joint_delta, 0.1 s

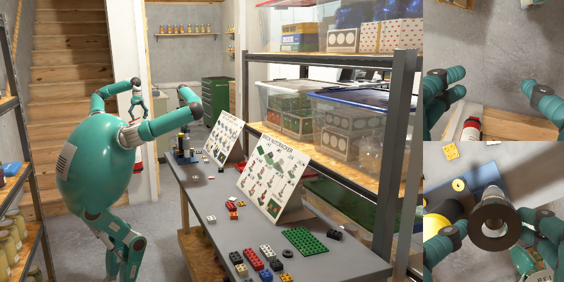R joints 126 64 -68 103 111 -104 -156, 467 -135 215, -1 -2 -100, -68 -73 2, 48, tips 0 -33 145, 12 32 146, -12 33 146. L joints 134 96 -75 118 -59 105 -135, 387 288 244, -1 0 -100, -98 20 1, 60, tips 0 39 145, 12 -38 147, -12 -38 147. Torso joints 384. Base. Camera -652 -1703 683, 62 74 -27, 76 -65 -3

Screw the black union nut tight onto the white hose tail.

R493501499507495506502485t500517496i500487498m500487497 L500500500500500500500501t500500500i500500500m500499500 B500500500
